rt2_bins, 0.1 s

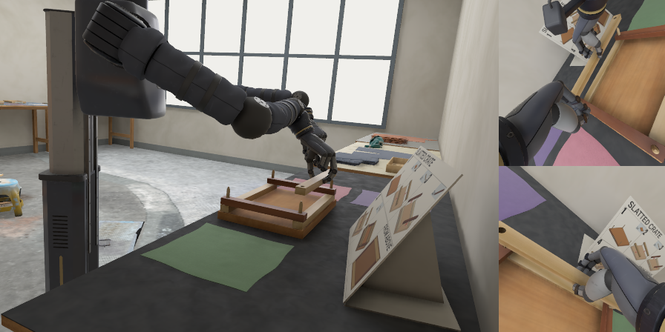R 603 29 932, 0 0 -100, 87 -50 0, 23, tips 15 27 124, 24 65 125, 6 65 125, -10 42 56, -22 42 51. L 611 230 962, -1 -1 -100, -46 89 0, 0, tips 14 -38 122, 23 -46 124, 5 -49 125, -10 -43 56, -22 -42 51. Base. Camera 304 -1036 1160, 8 98 -19, 100 -6 8

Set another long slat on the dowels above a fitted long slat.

0 128 128 128 128 128 128 233 128 128 128 128 128 128 128 128 128 128 128 128 128 128 128 132 132 128 128 129 130 255 128 128 128 128 128 128 128 128 128 128 128 128 128 128 129 128 128 128
